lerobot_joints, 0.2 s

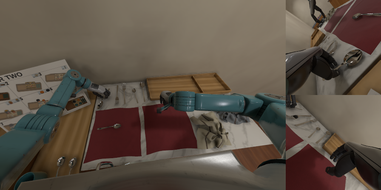R joints 57 49 -79 134 22 -88 82, 401 -165 928, 0 0 -100, 100 -1 0, 30, tips 15 24 124, 21 69 126, 4 69 125. L joints 51 19 -24 51 68 -85 -94, 560 213 859, 14 -1 -99, 10 100 0, 16, tips 15 -31 124, 21 -62 125, 4 -62 125. Torso joints 354. Base. Camera 127 -9 1402, 60 -8 -79, -13 -99 0
{"right_j1.pos": 57.0, "right_j2.pos": 49.1, "right_j3.pos": -79.2, "right_j4.pos": 133.5, "right_j5.pos": 22.5, "right_j6.pos": -87.6, "right_j7.pos": 81.8, "right_grip.pos": 31, "right_thumb_x.pos": 15.4, "right_thumb_y.pos": 24.4, "right_thumb_z.pos": 124.1, "right_index_x.pos": 21.3, "right_index_y.pos": 69.0, "right_index_z.pos": 125.6, "right_middle_x.pos": 3.9, "right_middle_y.pos": 69.2, "right_middle_z.pos": 125.2, "left_j1.pos": 51.4, "left_j2.pos": 19.5, "left_j3.pos": -24.4, "left_j4.pos": 51.0, "left_j5.pos": 67.8, "left_j6.pos": -84.8, "left_j7.pos": -94.2, "left_grip.pos": 17, "left_thumb_x.pos": 15.3, "left_thumb_y.pos": -31.4, "left_thumb_z.pos": 124.3, "left_index_x.pos": 21.0, "left_index_y.pos": -62.4, "left_index_z.pos": 125.1, "left_middle_x.pos": 3.7, "left_middle_y.pos": -62.4, "left_middle_z.pos": 125.0, "t1.pos": 353.9, "forward.pos": 0.0, "left.pos": 0.0, "turn_left.pos": 0.0}

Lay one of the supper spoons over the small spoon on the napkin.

{"right_j1.pos": 57.0, "right_j2.pos": 49.1, "right_j3.pos": -79.2, "right_j4.pos": 133.5, "right_j5.pos": 22.5, "right_j6.pos": -87.6, "right_j7.pos": 81.8, "right_grip.pos": 31, "right_thumb_x.pos": 15.1, "right_thumb_y.pos": 24.7, "right_thumb_z.pos": 124.1, "right_index_x.pos": 21.3, "right_index_y.pos": 69.1, "right_index_z.pos": 125.6, "right_middle_x.pos": 3.9, "right_middle_y.pos": 68.9, "right_middle_z.pos": 125.1, "left_j1.pos": 51.2, "left_j2.pos": 19.6, "left_j3.pos": -24.4, "left_j4.pos": 51.2, "left_j5.pos": 67.9, "left_j6.pos": -84.8, "left_j7.pos": -94.1, "left_grip.pos": 21, "left_thumb_x.pos": 15.4, "left_thumb_y.pos": -28.4, "left_thumb_z.pos": 124.3, "left_index_x.pos": 21.0, "left_index_y.pos": -65.4, "left_index_z.pos": 125.1, "left_middle_x.pos": 3.7, "left_middle_y.pos": -65.4, "left_middle_z.pos": 125.0, "t1.pos": 353.9, "forward.pos": 0.0, "left.pos": -0.2, "turn_left.pos": 0.0}
